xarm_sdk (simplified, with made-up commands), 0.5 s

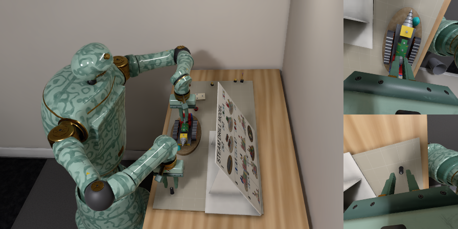R 467 -180 65, 0 -1 -100, -98 -18 0, 29. L 428 160 113, -1 0 -100, -98 -18 1, 10. Base. Camera 835 -980 1152, -29 71 -64, 95 30 -10
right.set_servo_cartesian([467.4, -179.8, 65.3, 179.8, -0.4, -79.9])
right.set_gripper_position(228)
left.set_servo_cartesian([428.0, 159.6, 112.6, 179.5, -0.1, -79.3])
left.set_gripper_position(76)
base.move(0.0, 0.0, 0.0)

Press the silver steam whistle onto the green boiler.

right.set_servo_cartesian([467.4, -179.9, 65.3, 179.8, -0.4, -79.9])
right.set_gripper_position(232)
left.set_servo_cartesian([428.2, 160.5, 109.6, 179.5, -0.2, -79.7])
left.set_gripper_position(0)
base.move(-0.1, 0.0, 0.0)
